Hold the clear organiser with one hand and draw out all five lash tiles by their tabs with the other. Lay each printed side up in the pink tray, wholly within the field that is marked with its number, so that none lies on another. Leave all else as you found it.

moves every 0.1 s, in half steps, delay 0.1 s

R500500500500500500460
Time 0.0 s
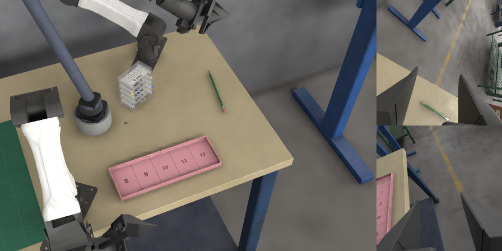C551 R494756375577557528526511404075 L531746558579561511552444435075

R512498511498488503460 L500502486494504505500
R528498529494470508460 L502506462484512513500
R555496555487444513479 L496508432470520526500
R577494582479420517500 L489508403461526536500
R587492606474406516500 L476506386457526545500
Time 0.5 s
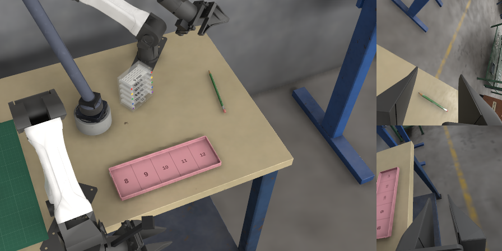C551 R502755383564563543550508414030 L531748548571570494552441438075

R586494625473400515500 L459508380458524551500
R575498639472402512500 L442508387464522556500
R560502646472404510500 L425512397470518557500
R542504650474406506500 L414510414480514557500
R526508656475408505500 L406510425488512557500
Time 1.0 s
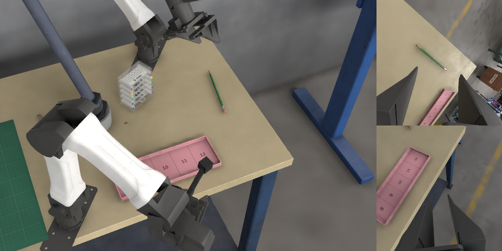C551 R517754411521578560594500467030 L520750524538586464565448445075

R511510660476410503500 L399504438493510556500
R497514663476414500500 L390500448499508555500
R483512658477414499500 L384494461506508555500
R469510654478416497500 L379490475513506552500
R458508639481422496500 L386488492517504546500
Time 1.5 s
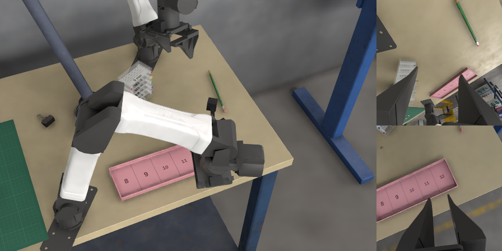C551 R517756444486587548595499530030 L497750513499592462577476441075

R450510626482430495500 L396490503522502539500
R450510601485442497500 L414492512521502529500
R459508574489456498500 L436494512515502520500
R471506546493472500500 L460496512511500512500
R484504523 L479496505505500506500
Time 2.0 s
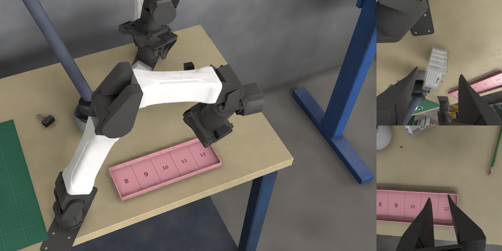C551 R508757464473591532577500564030 L480750514479594474579500438075

hold
hold
L495498497
L489510485494500498500
L483526471489500495500
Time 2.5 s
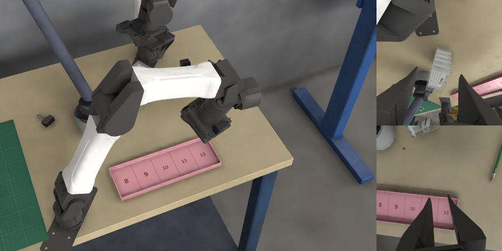C551 R507757465473591531576500565030 L479750514479594474579500438075

L478542461490502493500
L474548460
L473542465
L476538471
L485528483
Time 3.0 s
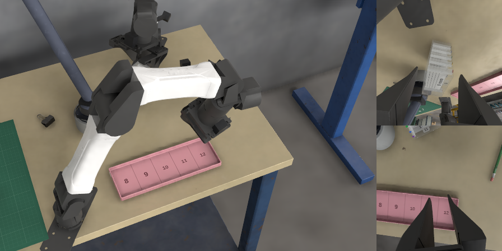C551 R507757466473591531576500565030 L474758506481593469578495437075

hold
hold
hold
L499506502501498498471
hold
hold
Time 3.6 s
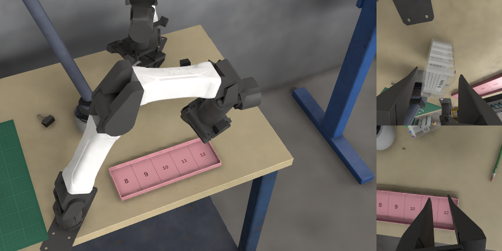C551 R507757466473591531576500565030 L473759505481593469578495437055

L502506501
hold
L502506501501500498494
hold
hold
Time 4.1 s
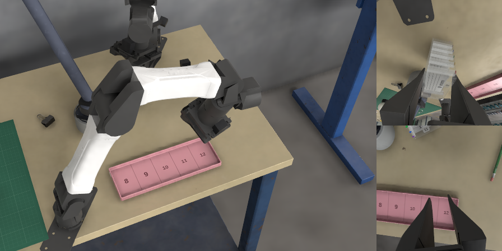C551 R507757466473591531576500565030 L473759505481593469578495437050

L520500478500500500500
L541496455497500501500
L550496442
L544496443
L529496457
L518496471494500498500
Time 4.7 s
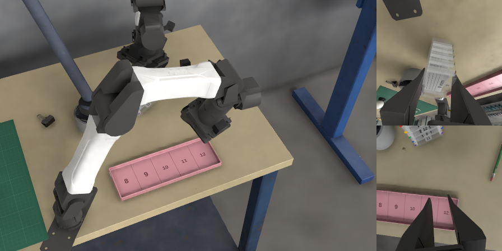C551 R507757466473591531576500565030 L480759498481593470578496437050

hold
hold
R490494515501494503500 L502498489488502506525
R480484530504490505500 L501498496478502514500
R465480547505484506500 L501498498456502533500
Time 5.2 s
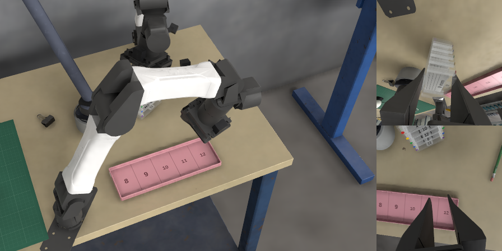C551 R507756466472591531575501566030 L481759497479592468578496438063

R454486556507480507500 L501496506438504547500
R445504559509480508500 L499498509428506559500
R441520557508480510500 L495498511426508561500
R451530546506484509500 L493498510437506553500
R462532534504486508500 L495496507449504543500
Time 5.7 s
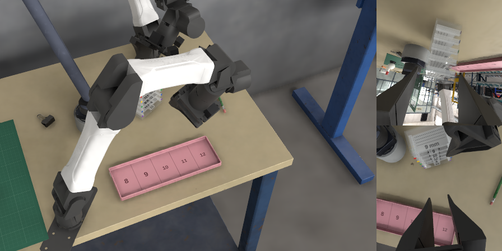C551 R497755477465588531566500575030 L482759498450556434578497438075

R470528526503490507500 L495498504469500527500
R472528522503490507500 L495502504484500516500
R479522517
R486516510
L496504502
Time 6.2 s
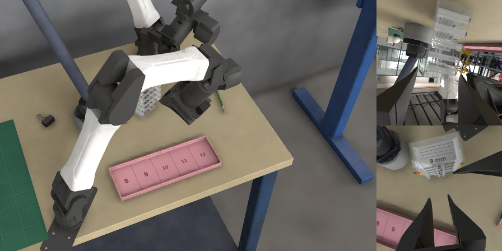C551 R492759482461587531561500579030 L481758499443535426578497438075

hold
hold
L498496506496498499500
L499490509494496498500
L498488511494496498500
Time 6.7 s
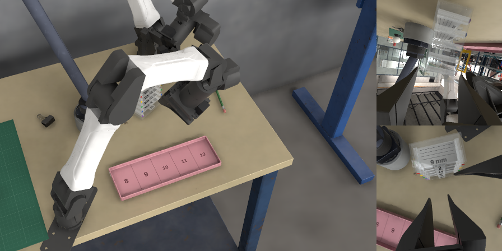C551 R492759482461587530561500579030 L482757499444535425579495438075

L497490508494496498500
L498494506
hold
hold
hold
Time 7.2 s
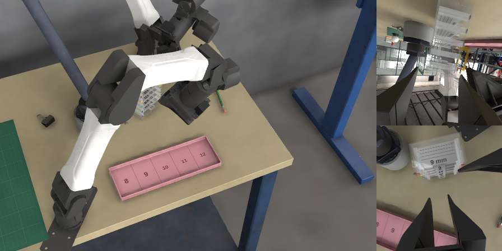C551 R492759482460587530561500579030 L482756501445534424579493440075

R477504526501500503500 L497498501497498501471
R461500546502502504500
R450500555
R453498548 L498498499499500502500
R467494531
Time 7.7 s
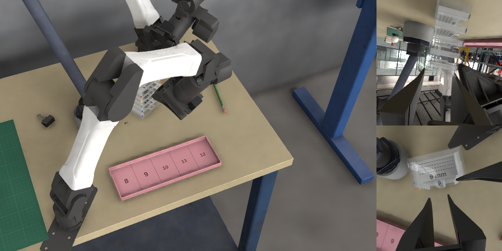C551 R485761489459586530562502579030 L481756501445535424580493440050

R481490516 L498498499499500502494
hold
hold
R490494510
R490494515506498499500
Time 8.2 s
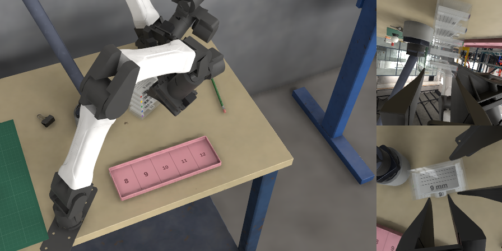C551 R484761491459586530562502579030 L481756501445534424579493440050

R489494516
hold
R493494507
hold
R494496505503500499486
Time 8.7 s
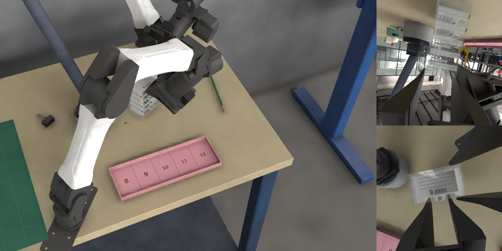C551 R483761492459586531561500579030 L481756501445534424579493440050

hold
hold
R495492504502500501495
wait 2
R507498493
R520502482499500502500
R530504474
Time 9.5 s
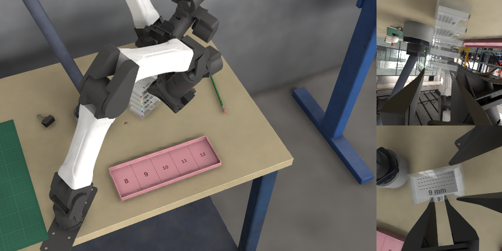C551 R484761492460586531561500579019 L481756501445534424579493440050

R540504467497500501500
R545504463
R548504458498498499500
R545510441498488496500
R537514418497472491500
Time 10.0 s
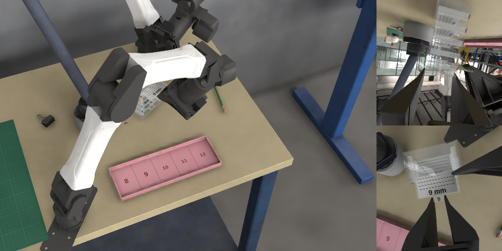C551 R493761484460586531560499580019 L481756501445534424579493440050

R507518381495444482500
R478520352496420478500
R459528341495402475500
R454528345496396478500
R462532362496400485500
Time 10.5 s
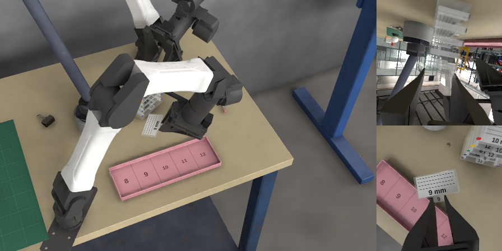C551 R489767456463593506508497600019 L481756501445534424579493440050

R470538378497410491500
R480544409495436497500
R486546439496460502500
R493532468
R499516484
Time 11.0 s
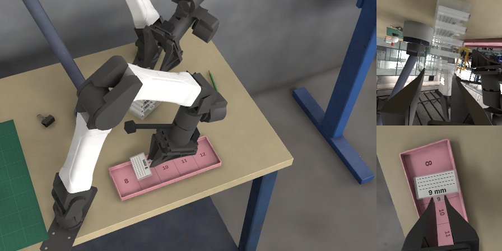C551 R485776439466593488463499593019 L481756501445534424579493440050

hold
hold
R508508498498494499500
R516512501499492497500
R518514502501490498500
R518514505501492498500
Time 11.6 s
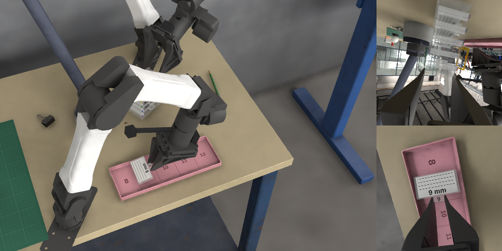C551 R485777438467593487460499592019 L481756501445534424579493440050

hold
hold
hold
R506512502500496500500
R503518502499496502500
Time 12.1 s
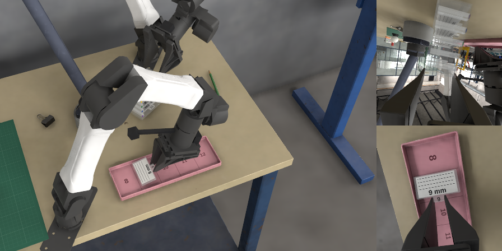C551 R487778439467594486459499591019 L481756501445534424579493440050

R502522501
R502520501496496502500
R498516499
R498514499
R498510499499498502500
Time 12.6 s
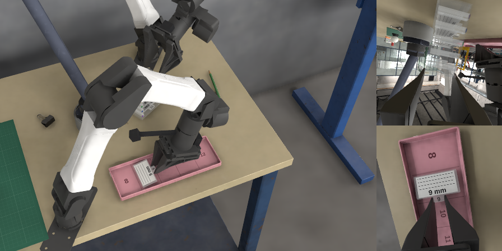C551 R487781439467593485458499591019 L481756501445534424579493440050

R498510499
hold
hold
R496504499499500504500
R491502499498502506500
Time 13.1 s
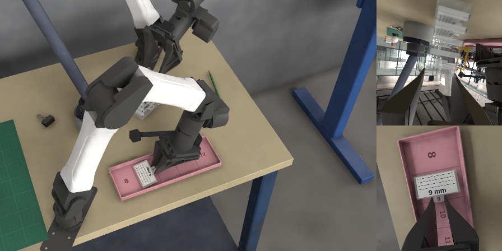C551 R487781439466593485458499591019 L481756501445534424579493440050

R490500500
R492502502
hold
hold
R496500502501500503511
R497498501500500500500
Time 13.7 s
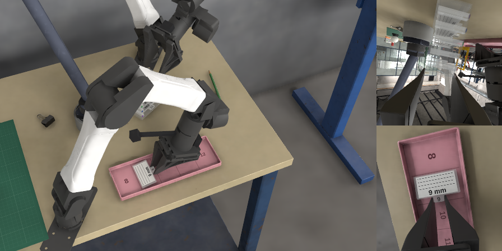C551 R486781439465593485458499591023 L481756501445534424579493440050

hold
hold
R499498502
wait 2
R501484503501500498500
R504468505
R506452509502502497500
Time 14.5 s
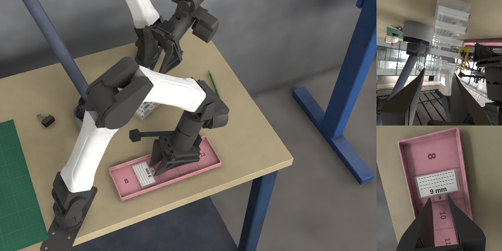C551 R486781439465592485458499591030 L481756501445534424579493440050

R506444519503508495500
R506446551502530494500
R506454589500558493500
R513460630500582490500
R514468653501596491500
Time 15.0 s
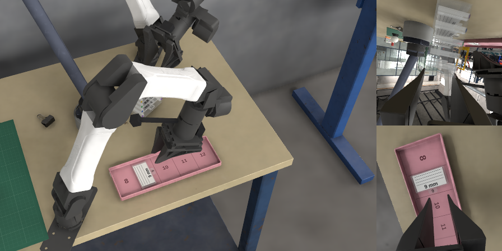C551 R488771448467594493478500598030 L481756501445534424579493440050

R507472663501600498500
R499474660503598507500
R492476650503586509500
R484480630505570511500
R475488597503548509500
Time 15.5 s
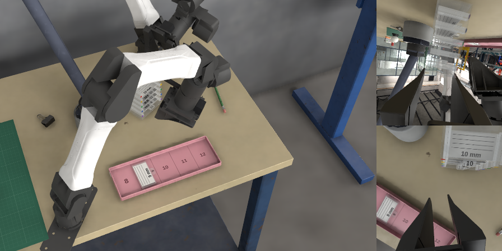C551 R488765480470594516546500589030 L481756501445534424579493440050

R471494563503528507500
R476496535
hold
hold
hold
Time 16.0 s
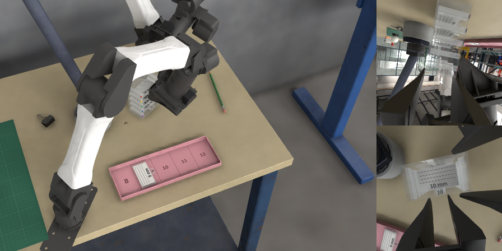C551 R485765490469593521560502580030 L481756501445534424579493440050

R493496507501500498500
R490498510499500494500
R492500512
R493500510499500494500
hold
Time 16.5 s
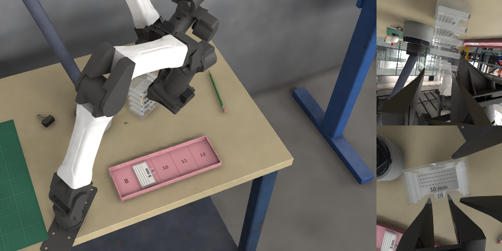C551 R484765491471593520560501580030 L481756501445534424579493440050

R498500503
hold
R499498502499500497486
hold
hold
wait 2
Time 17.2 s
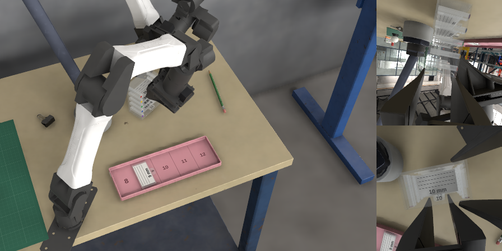C551 R483765492471594520560501580019 L481756501445534424579493440050

hold
hold
R497498501499500497495
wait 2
R511500488498500499500
R523502477
R530502470
R539500464
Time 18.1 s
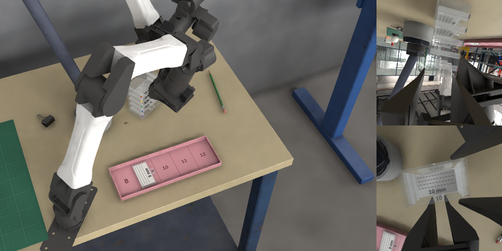C551 R486765490471594521560501580019 L481756501445534424579493440050

R544500460497500501500
R547502457497498501500
R551504447498488499500
R549508432498474496500
R534510402497446491500
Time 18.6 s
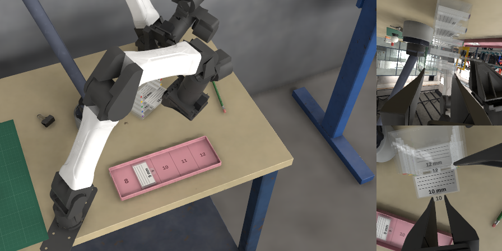C551 R495765481472594519556500583019 L481756500445534424579492440050

R518512374496416488500
R508518362496396488500
R508524362497388491500
R510536373496394495500
R507544388497406498500
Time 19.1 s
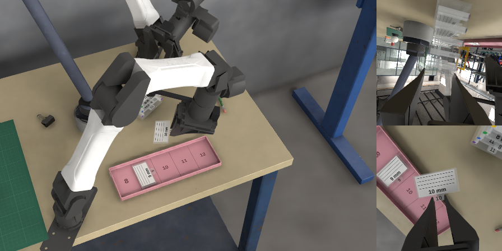C551 R498770455474597498488499599019 L481756500445534424579492440050

R504548420497434501500
R501548450498458503500
R501532474
hold
hold
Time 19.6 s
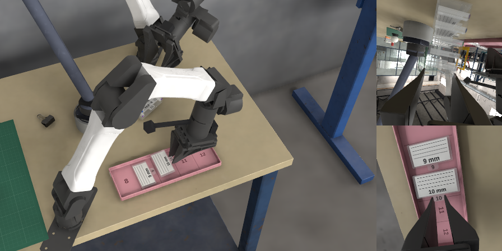C551 R499778445475596489458499591019 L481756500445534424579492440050

hold
R500516493
R500524493498500503500
R502526494497500505500
R502526494497500505500
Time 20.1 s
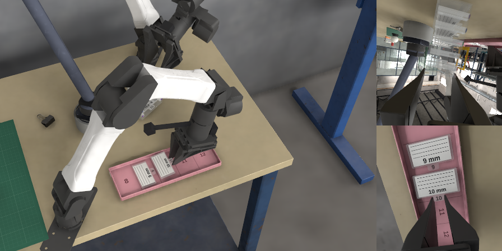C551 R499780444474596489458499591019 L481756500445534424579492440050

R503524495
R503518495498500503500
hold
R501510496
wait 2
R506502499499500497500
R508494503500500493500
R511492502501502491500
R512490504
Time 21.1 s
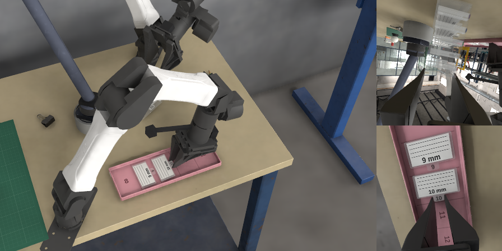C551 R499782444474596488459500591019 L481756500445534424579492440050

hold
hold
R510488500
R509484501
R506488502
hold
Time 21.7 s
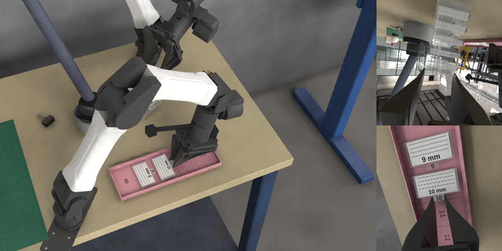C551 R499781445475596489459500591019 L481756500445534424579492440050

R506496499
hold
hold
R503494499
hold
R502500497498500499500
R501506496497500501500
R501508496
R499508497496500502500
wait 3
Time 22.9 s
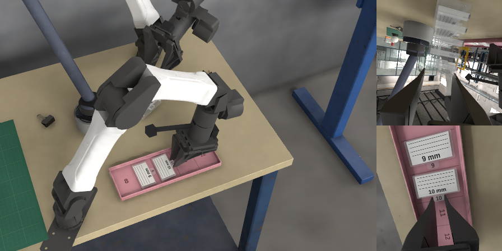C551 R499781444475596488459500591019 L481756500445534424579492440050

hold
R501504498498500499511
R501502498
R501502498
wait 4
R504482498
R506464499501500498500
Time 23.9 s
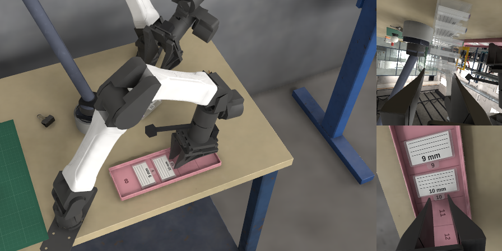C551 R499781444475596488459500591030 L481756500445534424579492440050

R501446513502504497500
R496438534503516495500
R489442573507548493500
R479456615508582491500
R467470647507608497500
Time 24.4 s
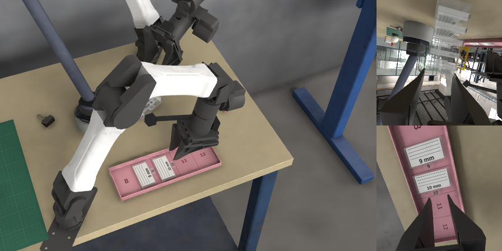C551 R498773451475597494474500597030 L481756500445534424579492440050

R458478663504618508500
R455482664504612512500
R452484651504596515500
R451488617504568512500
R456492579503538509500
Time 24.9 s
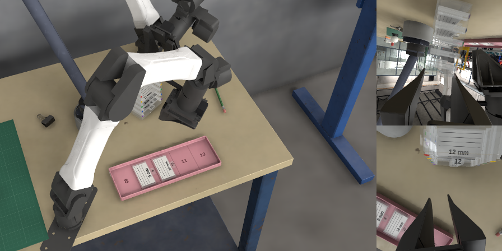C551 R489770483473595516550500586030 L481756500445534424579492440050

R471492543501518506500
hold
hold
R495492507
hold
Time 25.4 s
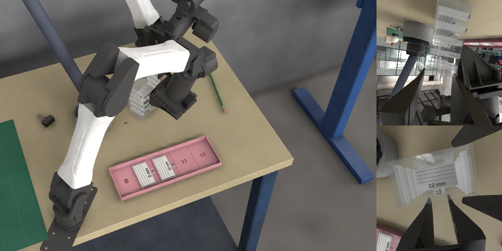C551 R485770490472594519560502580030 L481756500445534424579492440050

R492494509501500498500
R488498511499500497500
R488498511
R490500510499500497500
hold
hold
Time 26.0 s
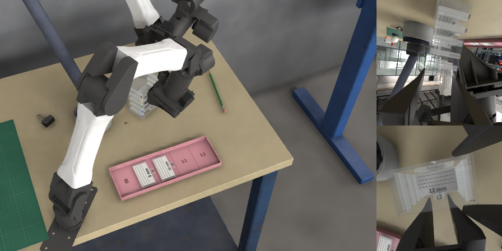C551 R484770492472594518560502580030 L481756500445534424579492440050

hold
R499498502499500497486
hold
R499498502
hold
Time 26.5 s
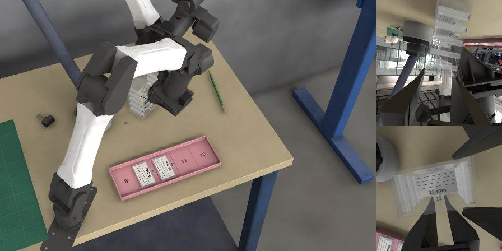C551 R483770492472594518560502580019 L481756500445534424579492440050

hold
R499498502499500497495
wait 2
R508500491498500499500
R521502480497500501500
R531502473
R540502467
R545502463
R549502461498498499500
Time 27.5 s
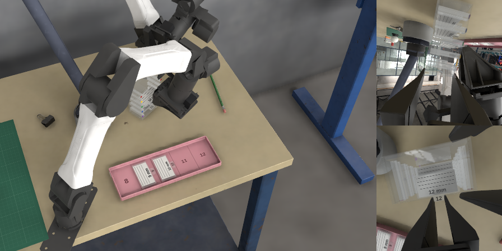C551 R489770487472594518560502580019 L481756500445534424579492440050

R559500453499490497500
R572498445501476491500
R586500428502446480500
R595504415503418471500
R597508404500400468500
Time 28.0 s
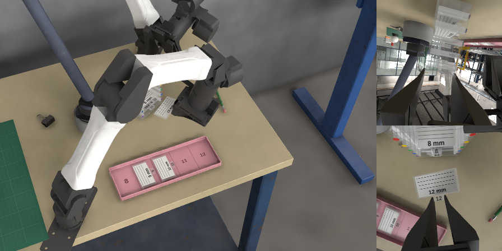C551 R504770476479597514537495593019 L481756500445534424579492440050

R596512399494392469500
R588518403491398474500
R578526411488408482500
R555536431488432492500
R530542453490458500500
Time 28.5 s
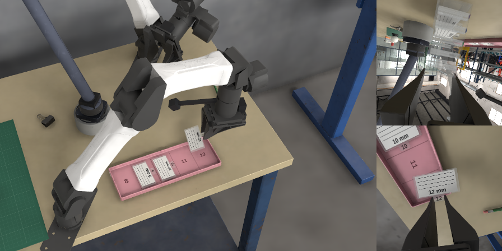C551 R521773457492600498467499594019 L481756500445534424579492440050

R515532474494478501500
R507522486
hold
hold
R501516496496502502500
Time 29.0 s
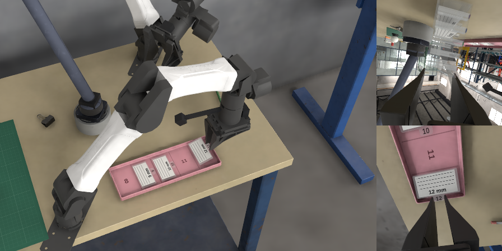C551 R523777455493600496458500591019 L481756500445534424579492440050

R502520497
R502526497496502502500
R503528495496502502500
R502526494
R501522496496502502500
